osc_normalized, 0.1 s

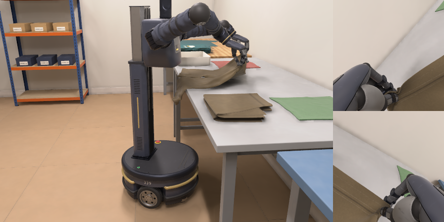R 500 -83 937, 17 -1 -99, 99 0 17, 0, tips 16 39 125, 21 49 125, 9 51 127, -12 46 121, -27 88 110. L 500 238 938, 18 0 -98, -98 0 -18, 0, tips 21 -41 125, 23 -54 127, 5 -45 125, -13 -47 121, -28 -49 109. Base. Camera 588 -1742 1230, -28 90 -33, 96 29 -1

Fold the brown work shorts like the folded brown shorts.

[0.000, 0.000, 0.000, 0.000, 0.000, 0.000, 1.00, 0.000, 0.000, 0.000, 0.000, 0.000, 0.000, 0.000, 0.000, 0.000, 0.000, 0.000, 0.000, 0.000, 0.000, 0.000, 0.000, 0.000, 0.000, 0.000, 0.000, 0.000, 1.00, 0.000, 0.000, 0.000, 0.000, 0.000, 0.000, 0.000, 0.000, 0.000, 0.000, 0.000, 0.000, 0.000, 0.000, 0.000, 0.031, 0.000, -0.002]
